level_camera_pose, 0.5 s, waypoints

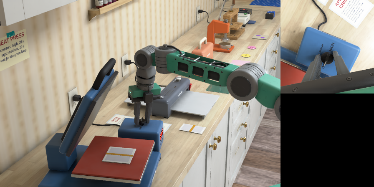R -18 746 1442, -11 99 7, 92 7 38, 32. Camera 866, -1 40 92, 100 3 0
R495686610489599507592507538032

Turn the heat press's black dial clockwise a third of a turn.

R495686610490599508599509514000
